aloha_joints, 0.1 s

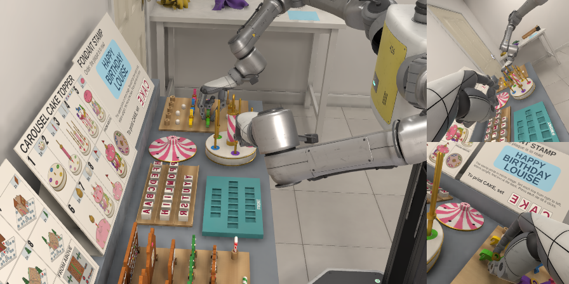R joints 68 73 -86 115 -153 35 -90, 604 -228 940, 19 24 -95, 96 14 23, 4, tips 16 36 134, 17 63 135, 7 47 77, -11 44 68. L joints 91 101 -114 115 -12 42 82, 489 299 1137, 9 -33 -94, -25 91 -34, 0, tips 27 -85 102, 31 -119 131, 5 -44 70, -10 -41 63. Torso joints 786. Base. Camera 560 1314 1768, 1 -86 -51, -100 -3 3
[1.588, 1.766, -1.983, 2.002, -0.204, 0.731, 1.427, 0.00, 0.027, -0.085, 0.102, 0.031, -0.119, 0.131, 0.005, -0.044, 0.070, -0.010, -0.041, 0.063, 1.182, 1.277, -1.508, 2.005, -2.678, 0.609, -1.579, 0.03, 0.016, 0.036, 0.134, 0.017, 0.063, 0.135, 0.007, 0.047, 0.077, -0.011, 0.044, 0.068, 0.786, 0.000, 0.000, 0.000]

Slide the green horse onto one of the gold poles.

[1.588, 1.767, -1.983, 2.003, -0.204, 0.731, 1.427, 0.00, 0.027, -0.085, 0.102, 0.031, -0.119, 0.131, 0.005, -0.043, 0.070, -0.010, -0.041, 0.063, 1.234, 1.306, -1.497, 2.048, -2.608, 0.674, -1.582, 0.00, 0.017, 0.042, 0.132, 0.018, 0.057, 0.134, 0.007, 0.047, 0.074, -0.011, 0.044, 0.065, 0.786, 0.000, 0.000, 0.000]
